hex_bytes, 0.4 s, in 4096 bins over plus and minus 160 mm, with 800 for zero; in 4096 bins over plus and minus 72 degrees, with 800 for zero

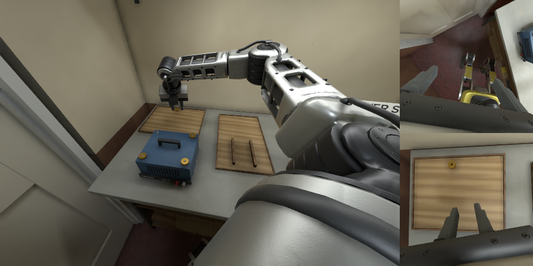R -105 331 550, -1 92 40, 100 -1 4, 32. L -305 84 -35, 0 100 0, 74 0 67, 110. Base. Head -42 42. Camera 450, 0 67 75, 100 0 0

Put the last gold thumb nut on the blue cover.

C4C73DB5D8D28F3687B63800800800800800800000800800800800800
